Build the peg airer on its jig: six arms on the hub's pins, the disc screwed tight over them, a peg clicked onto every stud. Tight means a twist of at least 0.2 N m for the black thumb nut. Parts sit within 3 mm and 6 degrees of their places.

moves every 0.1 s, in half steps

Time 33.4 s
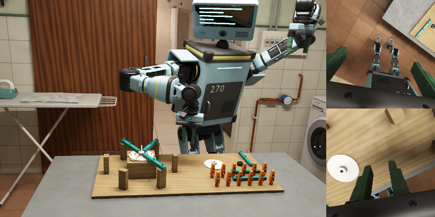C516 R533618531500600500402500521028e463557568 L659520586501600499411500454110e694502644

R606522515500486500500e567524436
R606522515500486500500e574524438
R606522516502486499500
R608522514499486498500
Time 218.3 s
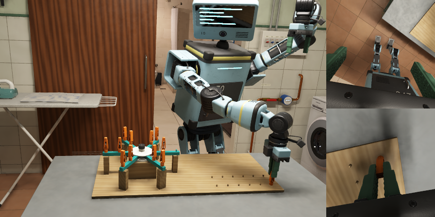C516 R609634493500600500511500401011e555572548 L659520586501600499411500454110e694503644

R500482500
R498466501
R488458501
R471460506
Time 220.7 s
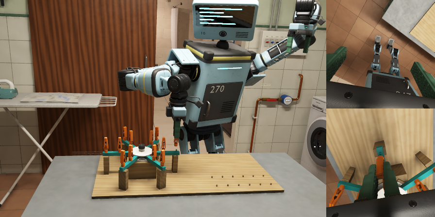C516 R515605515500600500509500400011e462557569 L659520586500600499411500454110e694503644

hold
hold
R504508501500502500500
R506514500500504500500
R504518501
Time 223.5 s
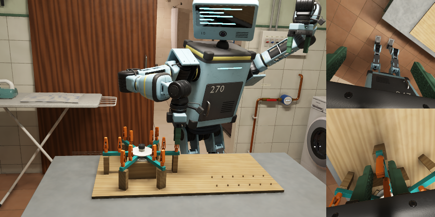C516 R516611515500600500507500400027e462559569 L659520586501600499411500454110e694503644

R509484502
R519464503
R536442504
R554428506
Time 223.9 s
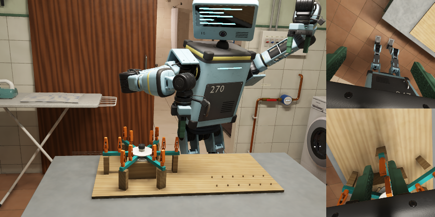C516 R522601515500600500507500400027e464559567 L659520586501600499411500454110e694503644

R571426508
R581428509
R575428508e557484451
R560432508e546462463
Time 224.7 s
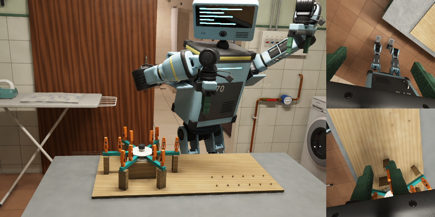C516 R543579517500600501507501400027e481552553 L659520586501600499411500454110e694503643

hold
hold
hold
hold
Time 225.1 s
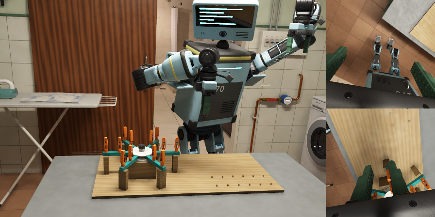C516 R543579517500600500507500400027e481552553 L659520586501600499411500454110e694503644

R500500500
hold
hold
hold
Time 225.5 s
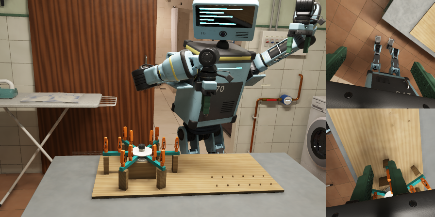C516 R543579517500600500507500400027e481552553 L659520586501600499411500454110e694503644

done
